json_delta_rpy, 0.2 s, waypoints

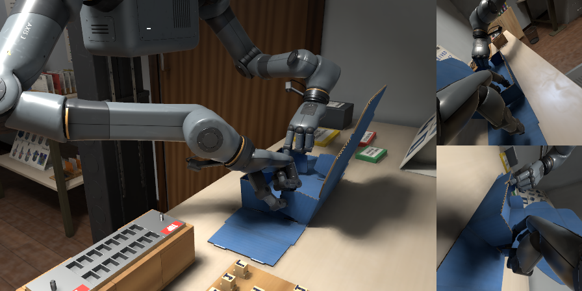R 506 -131 33, 54 0 -84, 22 97 14, 0, tips 10 36 108, 24 47 108, 6 45 59, -14 43 56. L 440 104 46, 0 -1 -100, -4 100 -1, 56, tips 17 3 124, 28 -95 125, 6 -43 74, -13 -40 67. Base. Camera 718 -705 376, -51 79 -34, 84 54 -1

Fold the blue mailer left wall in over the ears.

{"right": {"position": {"x": 2.5, "y": 0.4, "z": -9.6}, "rotation": {"roll": -0.1, "pitch": -6.9, "yaw": 0.0}, "thumb": {"thumb_x": 10.1, "thumb_y": 18.8, "thumb_z": -10.9}, "index": {"index_x": -0.7, "index_y": -14.0, "index_z": -12.5}, "middle": {"middle_x": 0.0, "middle_y": -0.2, "middle_z": 4.2}, "ring": {"ring_x": 0.2, "ring_y": -0.4, "ring_z": 0.4}}, "left": {"position": {"x": 12.5, "y": 1.0, "z": -16.1}, "rotation": {"roll": 0.7, "pitch": 2.0, "yaw": 0.0}, "thumb": {"thumb_x": -0.1, "thumb_y": 0.1, "thumb_z": 0.0}, "index": {"index_x": 0.3, "index_y": -0.2, "index_z": 0.0}, "middle": {"middle_x": 0.0, "middle_y": -0.4, "middle_z": 1.6}, "ring": {"ring_x": -0.2, "ring_y": 0.0, "ring_z": -0.3}}}
